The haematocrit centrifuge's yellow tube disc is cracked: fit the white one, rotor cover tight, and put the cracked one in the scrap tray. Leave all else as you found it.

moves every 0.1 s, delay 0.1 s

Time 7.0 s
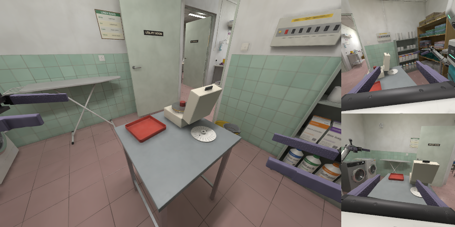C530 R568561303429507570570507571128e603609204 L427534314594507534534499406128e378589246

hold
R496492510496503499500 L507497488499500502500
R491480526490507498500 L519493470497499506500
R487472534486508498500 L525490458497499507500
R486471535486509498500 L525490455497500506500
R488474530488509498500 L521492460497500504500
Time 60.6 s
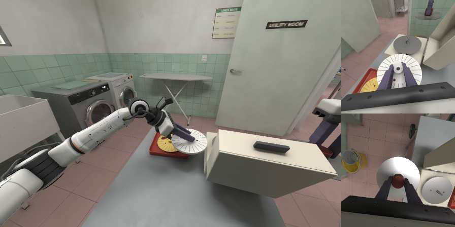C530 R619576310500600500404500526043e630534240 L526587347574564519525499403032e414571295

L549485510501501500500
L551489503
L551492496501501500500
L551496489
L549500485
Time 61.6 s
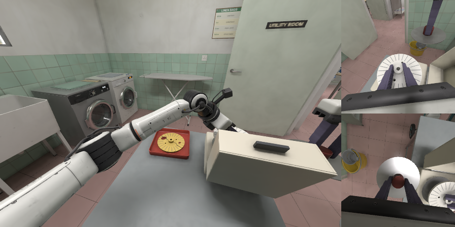C530 R619576310500600500404500526043e630534240 L570581341575564517522500403032e454561300

L501500499
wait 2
L500503500
L500507500
L500511500
L500514500
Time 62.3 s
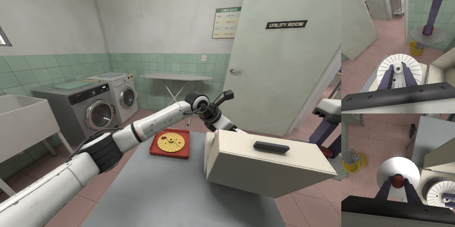C530 R619576310500600500404500526043e630534240 L571583341575564517522500403032e455562300

L500515500
L500515500
L499512499
L499509500
L500507500
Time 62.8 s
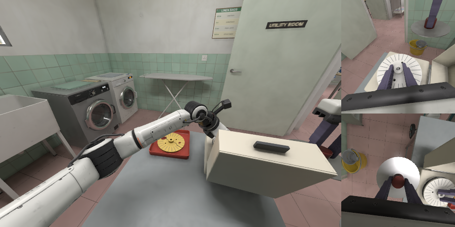C530 R619576310500600500404500526043e630534240 L571591341575564517522500403032e454566299

L500507500
hold
hold
L500502500500500500517
hold
hold
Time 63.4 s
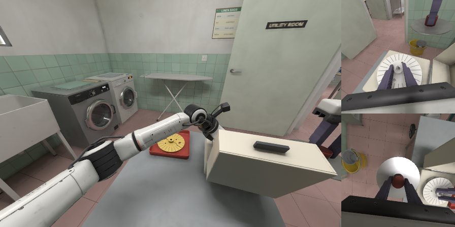C530 R619576310500600500404500526043e630534240 L571593341575564517522500403032e454567299

hold
hold
hold
L499498500500500501540
L497479501500500501540
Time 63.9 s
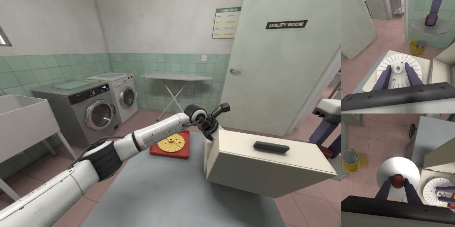C530 R619576310500600500404500526043e630534240 L571593341575564517522500403059e454567299

R497500502500499500500 L494460503500499500531
R481500511500493500500e494494512 L480460510500497500500
R463500522500488500500e487491525 L465472516499495501500
R454500527500486499500e483492530 L454483516499494501500
R454501527500485500500 L450490511499493501500
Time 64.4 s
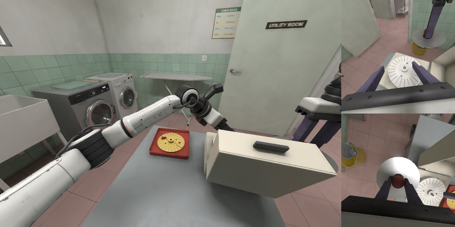C530 R608576316500600500401500514043e627532246 L560577346573565521528500404101e449559301

R455501526501485500500 L449494507499491501500
R455500527501486500500 L448496505499489502500
R455500527500486500500 L446497503498488504500
R455501526500486501500 L446496501498488504500
R457502526501486500500 L447497500498489503500
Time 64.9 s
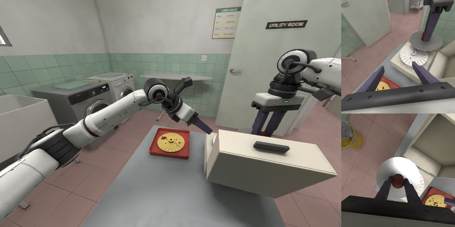C530 R581577333500600499401500483043e611529267 L528574350564569535548500412101e422559300

R460503524501486500500 L451499499499490503500
R473508516501491500500 L469501499499494502500
R489512507
R498510502
R500506500 L501500500
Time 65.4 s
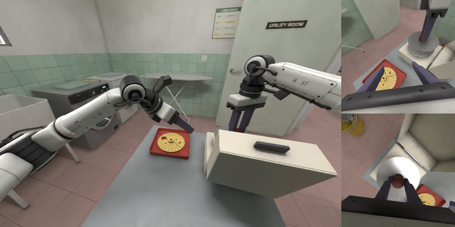C530 R568581340500600500405500470043e602530275 L514574349559571540557500417101e412558297

hold
hold
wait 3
R500503500
R500508500
R500511500
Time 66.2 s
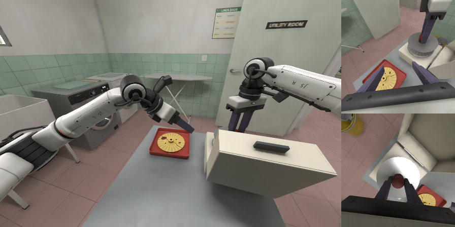C530 R568584340500600500404500471043e602532275 L514574349558571540556500417101e412558297

R500512500
R500512500
R500512500
R500510500
R499509499
